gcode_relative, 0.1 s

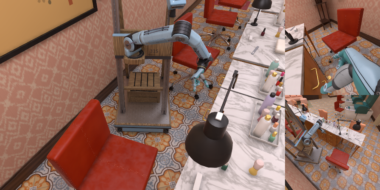R 511 422 251, 68 29 -67, 40 -92 0, 63, tips 15 -7 124, 15 100 125, 6 43 75, -10 40 66, -21 39 59. Camera 1592 71 1201, -72 -4 -69, -4 100 -1

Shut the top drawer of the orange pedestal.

M2
